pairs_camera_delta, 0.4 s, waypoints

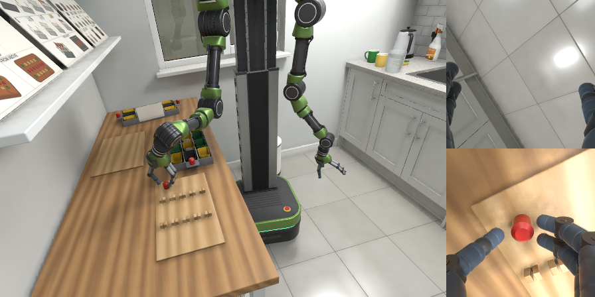R -245 138 1035, 10 84 53, 99 -3 -14, 35, tips 0 -27 145, 12 26 147, -12 25 147. L 658 155 1501, 52 82 23, -70 26 66, 126, tips 0 75 145, 12 -74 147, -12 -74 147. Base. Camera 1539, -10 -84 -53

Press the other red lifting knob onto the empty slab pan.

R: position x=+1 y=+7 z=+4 rotation rx=-0.1 ry=+0.0 rz=+0.0 grip=+1 thumb thumb_x=+0 thumb_y=+0 thumb_z=+1 index index_x=+0 index_y=+0 index_z=+0 middle middle_x=+0 middle_y=+0 middle_z=+0 | L: position x=+0 y=+0 z=+0 rotation rx=-0.1 ry=+0.0 rz=+0.0 | base forward=+0 left=+0 turn_left=+0.0
